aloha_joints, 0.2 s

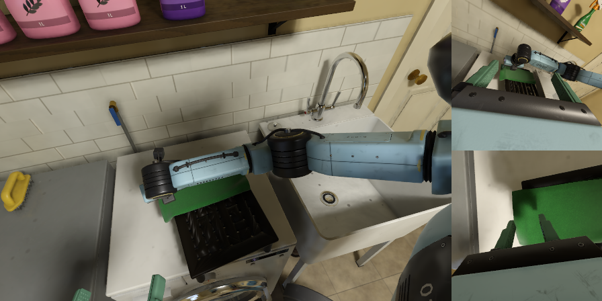R joints 63 5 -69 55 29 -85 -99, 621 -101 1011, 40 -28 -87, -56 -83 1, 49. L joints 12 17 10 132 -103 74 -11, 419 151 1257, 54 -83 -13, -79 -55 28, 110. Torso joints 454. Camera 246 125 1611, 37 -56 -74, -86 -51 -5
[0.206, 0.289, 0.170, 2.306, -1.804, 1.299, -0.196, 1.00, 1.098, 0.082, -1.196, 0.963, 0.500, -1.476, -1.722, 0.44, 0.454]

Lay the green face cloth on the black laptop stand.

[0.206, 0.288, 0.167, 2.307, -1.807, 1.299, -0.194, 1.00, 1.100, 0.155, -1.194, 1.112, 0.495, -1.531, -1.713, 0.44, 0.454]
